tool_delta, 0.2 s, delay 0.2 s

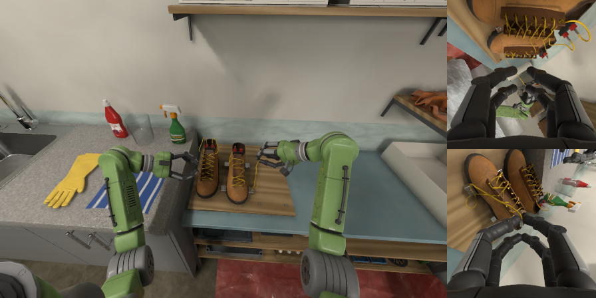R 152 452 464, -60 61 51, -65 -75 13, 1, tips 19 -8 146, 18 9 147, -18 6 147, -18 -6 147. L -114 489 438, 85 44 30, 1 -56 83, 15, tips 19 15 146, 18 -15 146, -18 -15 147, -18 15 147. Base. Camera 719, 0 67 74, 100 -1 0

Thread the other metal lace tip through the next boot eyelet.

R499501499500500484499t500506498i500491496m500491496r500509496 L500500500500500500501t500501500i500500500m500501500r500499500 B500500500
